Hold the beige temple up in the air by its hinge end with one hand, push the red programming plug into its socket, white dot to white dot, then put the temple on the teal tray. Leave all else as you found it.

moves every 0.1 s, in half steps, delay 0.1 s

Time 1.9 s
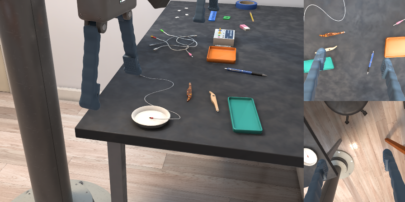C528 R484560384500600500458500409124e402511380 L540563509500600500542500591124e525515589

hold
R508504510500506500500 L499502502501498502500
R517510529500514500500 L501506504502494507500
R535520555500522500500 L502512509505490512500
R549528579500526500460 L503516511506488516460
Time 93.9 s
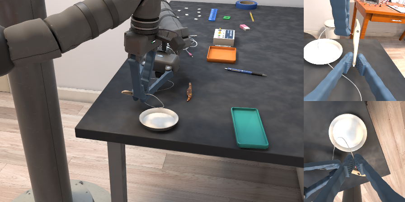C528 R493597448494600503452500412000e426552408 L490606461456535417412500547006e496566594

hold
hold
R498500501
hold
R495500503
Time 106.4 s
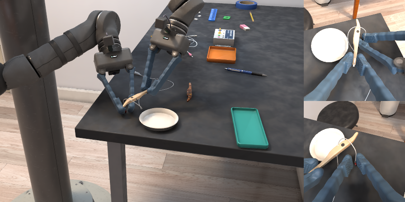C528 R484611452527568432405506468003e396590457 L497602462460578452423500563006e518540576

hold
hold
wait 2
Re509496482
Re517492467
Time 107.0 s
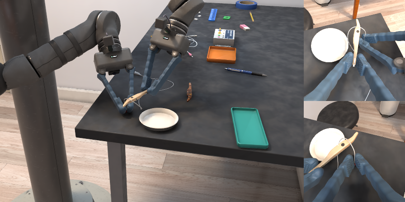C528 R484611452527568432405506468002e396590457 L497602462460578452423500563006e518540576

Re523488459
R500496500499492502500e520486449
R499490502500482500500e510484439 L502500501
R498484501502474501500e499484434
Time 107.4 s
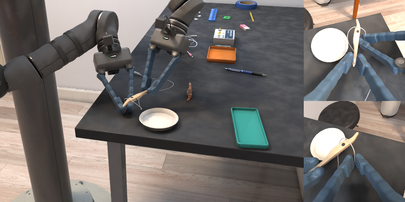C528 R484610453529568433406506465002e399588450 L497602462460578452423500563006e518540576

R495478505502470501500e492484436
R495472505505470503500e491482440
R494470507509468506500 L500502500
R497470505516468510500 L502502501
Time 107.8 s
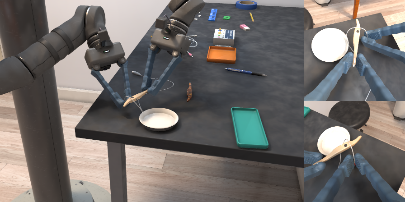C528 R483606453541569440414506449002e398585438 L498602462460578452423500563006e518540576

R496470507521468514500
R496470507524470517500 L502502501
R497470505524470519500e503484466
R499470504522470520500e508484471
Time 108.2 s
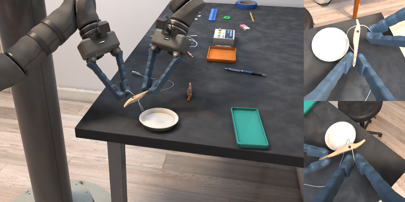C528 R482601455544580459426507433002e397581429 L498603462460578452423500563006e517540576

R501468502521470522500e515484475 L500502500
R504470499521476522500
R509472496522486520500e534482482 L502502501
R514478493524494519500e542468466
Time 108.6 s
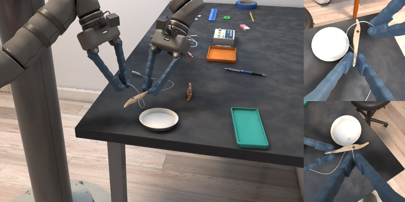C528 R483595455539589477437508423002e400578425 L498603462460578452423500563006e517540576

R520482489524496519500e545452446
R521488485526498519500e539444438 L498500501
R523492483526498519500e532444442 L495498505498502501500
R523496483526498517500e524448448 L489496510495504503500
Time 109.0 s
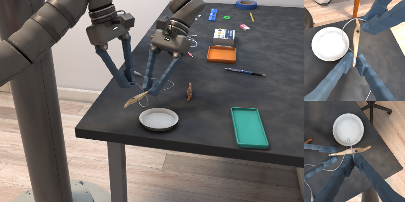C528 R486592453528596492438512423002e407571417 L498603462460578452423500563006e517540576

R525498484526498517500e520458462 L486494513495504505500
R525500484526498517500 L484488514495504505500
R525500484526500517500 L487482511495504505500
R520504489527500515500 L492476506495504505500
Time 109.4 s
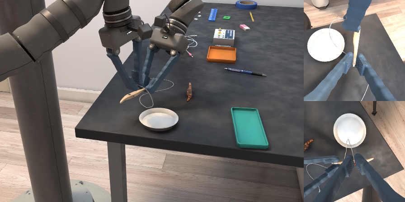C528 R490592450517598508437517424002e411563410 L495601465457576450424500565006e517541579

R512510495527500515500 L495474503495504505500
R503514503527500515500 L498478499497504505500
R497512505524502517500 L500484500497504503500
R495508505519502513500e506500502 L500490500
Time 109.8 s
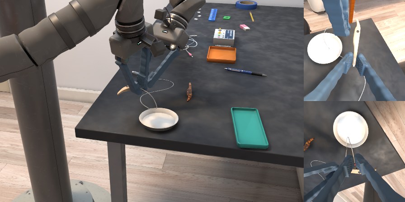C528 R492594449507597524435523428002e414561409 L495597465454573449426500567006e517541581

R497504503
hold
hold
hold
R503498497491500494500 L500504500500498500500
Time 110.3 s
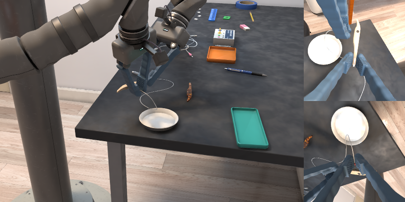C528 R492595450503595531433525430002e414561409 L495596465453573449426500568006e517540581

R506494493482498489500 L500508500502498499500
R504488493475498485500 L500516500503498497500
R499484496474500483500 L501520498503496497500
R491486504474500483500e487508501 L503524497505496495500
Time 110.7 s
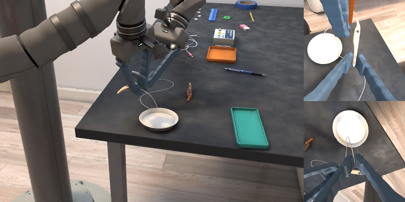C528 R492594449508597522435522427002e414561409 L495598465454573450426500567006e517541581

R483492510476500483500 L505524495505496495500
R477498515476500483500 L513520491505496495500
R475502516476500483500 L516514488505496495500
R475502516474502483500 L516508488503496495500
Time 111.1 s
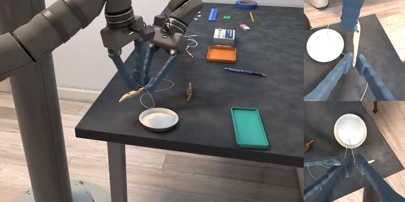C528 R490592450519598507437517424002e411563409 L496602464458576451424500565006e517541579

R475502516474502483500 L513506491503496497500
R475506516476502483500e483522516 L507502496
R477510515476502483500
R482516514476502481500 L501500498
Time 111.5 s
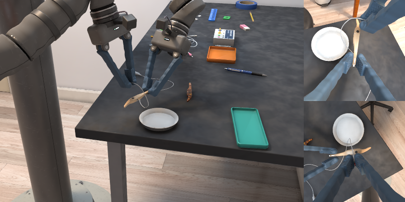C528 R485592453529595490438512423002e408566411 L498603463460578451423500563006e517541577

R485520510476504481500
R490526508478512480500 L498498499
R495528503478522480500
R498530499478528480500
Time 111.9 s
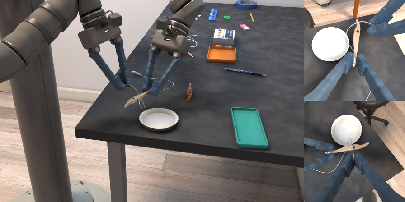C528 R483596455539589476436507423002e404571416 L498603462460578451423500563006e517541577

R499530496477530479500
R502532494477530479500e485538558 L498498499
R503530495476530481500e484542568
R503530495477532484500e483542578
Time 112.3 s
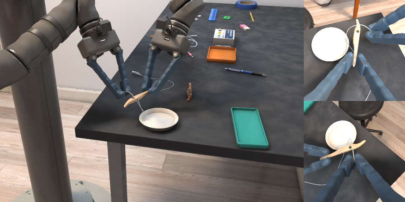C528 R483601454544579456424506435002e401578424 L498603462460578451423500563006e517541577

R504530493480532489500e487538579 L500498500
R506530493487530493500e489532580
R505530495493530496500e493528581 L498498499
R503524497498530499500e496524584 L498498499
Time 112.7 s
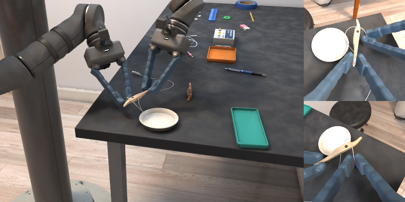C528 R483607453539569439413506451002e399585439 L498602462460578451423500563006e517540577

R501518496500530500500e499520581
R501510498500520500500e500512556
R501506498
hold
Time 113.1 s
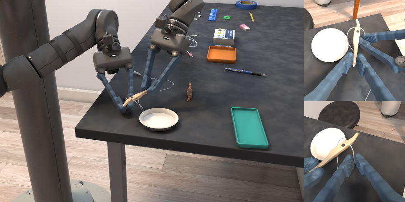C528 R484610452528569433406505467002e398588453 L497602462460578451423500563006e517540577

hold
hold
R500500500500500500510
hold
hold
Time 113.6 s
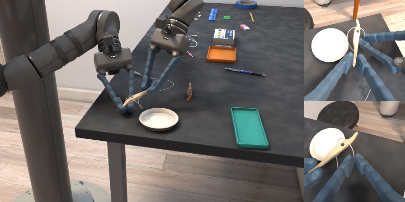C528 R484611452527568432406505467002e398589453 L497602462460578451423500563006e517540577

R501498498
R501498496e496502507
R501496496500500500493e495502509
R501498498e495502511
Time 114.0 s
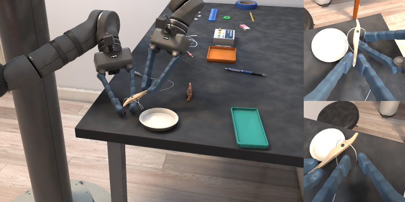C528 R484611452527568432406505467016e398589453 L497602462460578451423500563006e517540577

R501498498e497502505
R501500498
hold
hold
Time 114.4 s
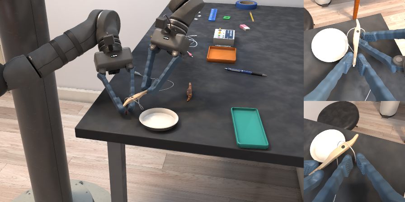C528 R484610452527568432406505467008e397589455 L497602462460578451423500563006e517540577

hold
hold
hold
hold
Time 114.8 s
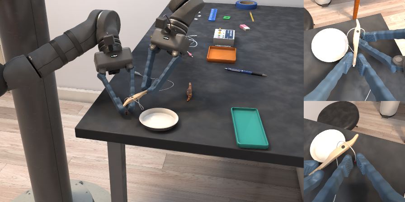C528 R484610452527568432406505467008e397589455 L497602462460578451423500563006e517540577

hold
hold
R500500500500500500504
R498500499e494502509 L500502500
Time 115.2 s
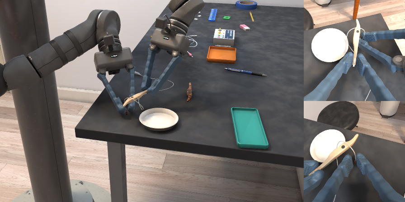C528 R484610451527568432406505467008e397589455 L497602462460578451423500563006e517540577

R499500496e491504510
R500502492e492502508
R503502490
R503502490
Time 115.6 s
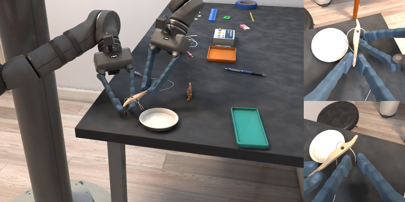C528 R484610451527568432406505467012e396589456 L497602462460578451423500563006e517540577

R502500492
hold
hold
hold
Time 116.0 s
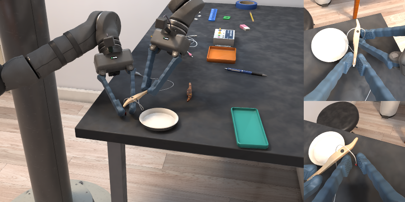C528 R484611449527568432406505467012e396589455 L497602462460578451423500563006e517540577

R496500499500500500497
hold
R496500499
R498500499
R498500499500500500491
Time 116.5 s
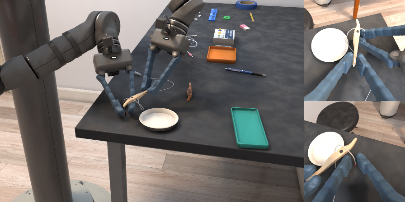C528 R484610449527568432406505467008e396589455 L497602462460578451423500563006e517540577

hold
hold
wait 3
R499498504500490500500
R497492510500478500500
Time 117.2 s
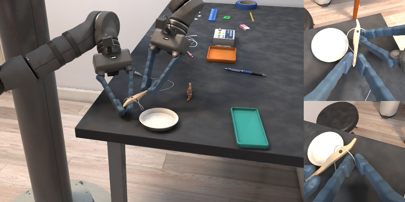C528 R484610449527568432406505467002e395589455 L497602462460578451423500563006e517540577

R494486513500470500500
R494480515502468501500 L502502501
R494476515507468504500e486488444
R494474513514468508500e491488450 L502502501
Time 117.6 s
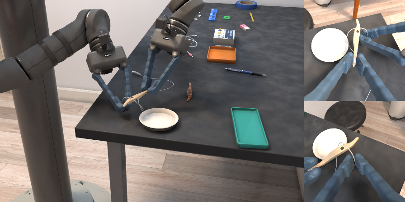C528 R483608451538568437412506453002e392588447 L497602462460578451423500563006e517540577

R497472512522468512500e494490459
R497472510524468517500e496492474
R498470508526468519500e503496488 L502502501
R498470508525468521500e510500503
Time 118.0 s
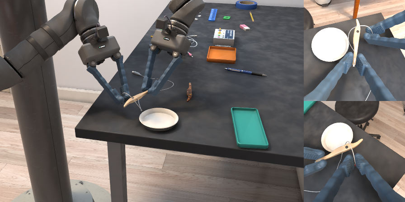C528 R482603454544577454423507437002e391586439 L498603462460578451423500563006e517541577

R498470506525470523500e518504519 L502502501
R499472504524470525500e529508541
R502476501521480524500e537512570
R509476505518488519500e553492512
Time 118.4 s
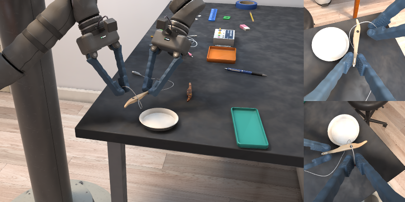C528 R482598455539589476436508424002e393587442 L498603462460578451423500563006e517541577

R510480503516496519500e567450402
R508482492517500523500e576414338 L498500501499502498500
R508486486519502528500e575400342 L495500505497502497500
R510488486523502531500e567406381 L492498508493502496500
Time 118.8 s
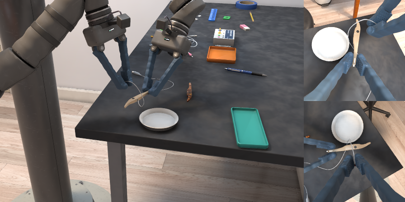C528 R484594455529595487439508421002e404581432 L498603462460578451423500564006e517541577

R516490486523502531500e558416416 L491496510491502495500
R520494487523502531500e551428441 L489494510491502495500
R523496485523500529500e545436454 L489492510493502496500
R522500487523500529500e542442466 L490488508492502498500
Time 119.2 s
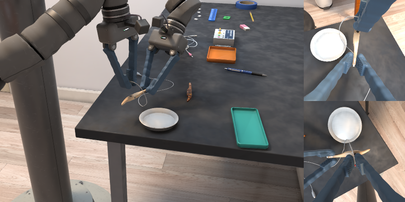C528 R486592452511599499437506423002e415565414 L496602464462577448424506564006e517542581

R523500485521500528500e541446471 L493486504493502496500
R523502485521500528500e541448480 L495484503491502495500
R522504489522500527500e540450484 L498482501491502495500
R514510493520500526500e534458490 L500482500491504495500
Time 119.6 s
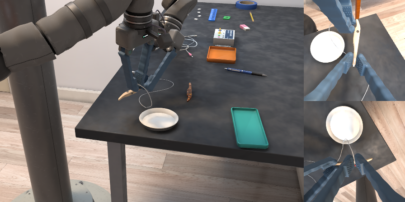C528 R490592450492599513436505423002e423554408 L495600465463575445425511565006e516542584

R506512500520500526500e532468498 L500484500493504496500
R497512505520500526500e529470499 L500488500492502498500
R494508507518500525500e526470496 L500490500494502498500
R495504503512500516500e518476496
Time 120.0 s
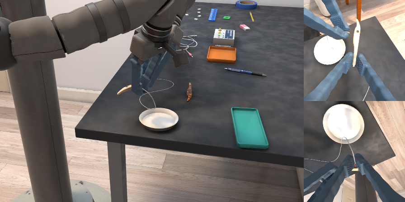C528 R492594449475593526435504424002e429548407 L495597465464573442426516566006e516542586

R498502501 L500498500498500499500
hold
hold
hold
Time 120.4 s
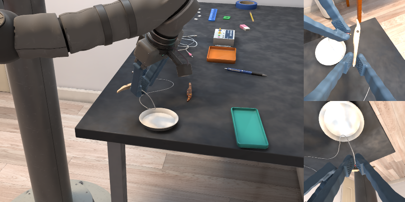C528 R491595450469590531435504424002e432545407 L495597465464572441426517566006e516542587

R499498502498502499500
R497496505499504498500
R495496505
R495498505
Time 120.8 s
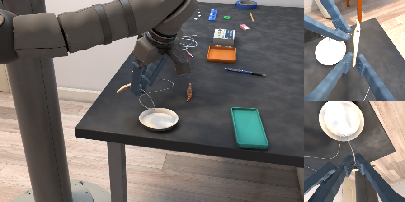C528 R491595450470590531434504425002e431545407 L495597465464572441426517565006e516542587

hold
hold
hold
R499500502504498493500
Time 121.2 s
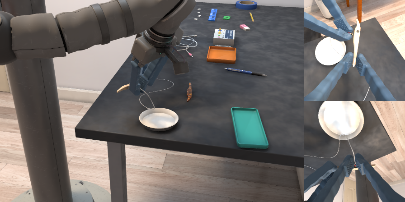C528 R490594451471590531434504425002e430545406 L495597465464572441426517565006e516542587

R499500502507498489500
R498500501507498489500
R498502501503500495500
R497502503
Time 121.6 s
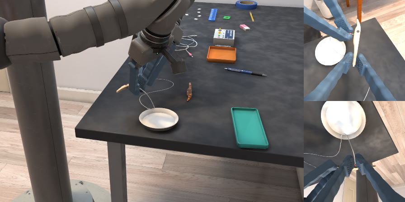C528 R490594451475591533435510425002e428547406 L495597465464572441427517566006e516542587

hold
R497500503
R498500501
hold
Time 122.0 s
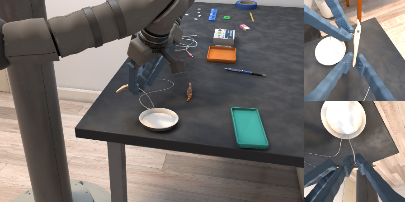C528 R490595451475591533435510425002e427548405 L495597465464572441427517566006e516542587

hold
R498500499500502500500
R498500501500504500500
R498500501500504500500
R495500503500504500500
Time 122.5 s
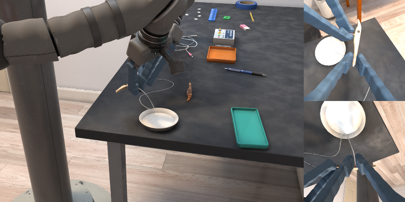C528 R490595451476591534434510426002e426548405 L495597465464572441427517566006e516542587

R495500503501504498500
hold
R498502501500502500500
hold
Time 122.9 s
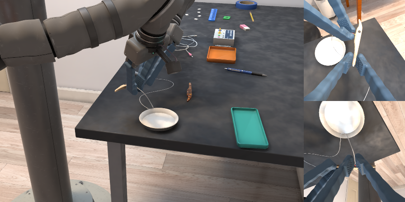C528 R489594452478591534432511427002e425548405 L495597465464572441427517566006e516542587

hold
hold
R502500499500494500500
R505500497499490502510
R505500497499492502504
